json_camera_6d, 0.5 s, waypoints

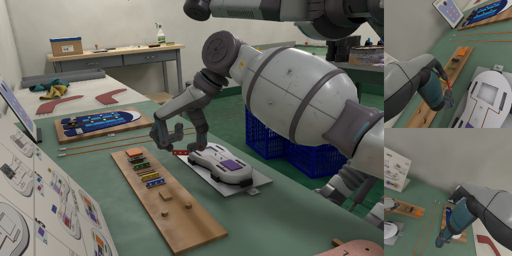R -102 -381 877, 7 95 31, -97 14 -21, 119, tips 21 -14 152, 30 130 154, 6 130 155. L -29 57 744, 4 95 31, 99 1 -17, 18, tips 24 -31 134, 26 -84 136, 9 -55 79. Camera 351, -7 -95 -32
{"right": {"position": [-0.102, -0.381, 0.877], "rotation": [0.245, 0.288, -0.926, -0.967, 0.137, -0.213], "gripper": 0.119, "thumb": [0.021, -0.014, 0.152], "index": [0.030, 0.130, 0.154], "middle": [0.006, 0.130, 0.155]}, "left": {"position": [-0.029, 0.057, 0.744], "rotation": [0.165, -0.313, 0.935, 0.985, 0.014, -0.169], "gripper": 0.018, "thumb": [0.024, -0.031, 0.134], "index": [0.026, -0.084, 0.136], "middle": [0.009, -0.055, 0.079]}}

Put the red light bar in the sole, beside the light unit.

{"right": {"position": [-0.102, -0.381, 0.878], "rotation": [0.245, 0.290, -0.925, -0.967, 0.137, -0.213], "gripper": 0.119, "thumb": [0.021, -0.014, 0.152], "index": [0.030, 0.130, 0.154], "middle": [0.006, 0.130, 0.155]}, "left": {"position": [0.051, 0.051, 0.736], "rotation": [0.645, -0.276, 0.713, 0.763, 0.176, -0.622], "gripper": 0.003, "thumb": [0.025, -0.040, 0.130], "index": [0.027, -0.074, 0.132], "middle": [0.009, -0.055, 0.079]}}
